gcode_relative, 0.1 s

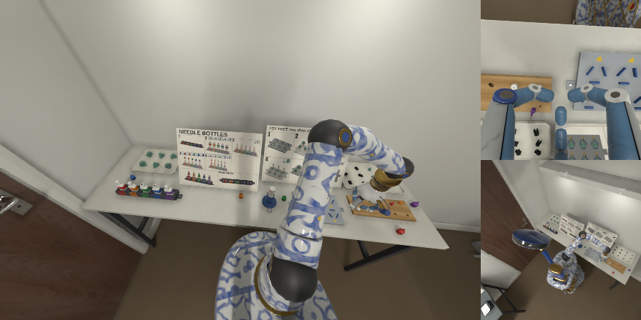R 246 -433 856, -1 3 -100, 71 70 1, 24, tips 0 -20 133, 17 10 132, -17 10 133. Base. Camera 18 135 1507, 67 -14 -73, -20 -98 0

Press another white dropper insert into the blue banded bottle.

G91 G1 X-4.3 Y-20.4 Z-5.8 A0.0 B-0.3 C-0.2 S23.8
